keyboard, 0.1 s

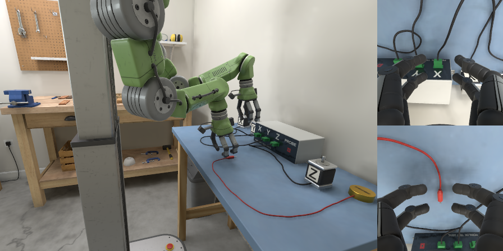R 152 318 703, 22 97 7, -29 0 96, 37, tips 18 -27 131, 18 26 131, -18 26 131, -18 -26 131. L 291 220 882, 19 98 0, -25 4 97, 46, tips 19 31 146, 18 -31 146, -18 -31 147, -18 31 147. Base. Camera 350, 1 29 96, 100 -2 0

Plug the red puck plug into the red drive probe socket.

L> a19 r2 w6 l2 x1
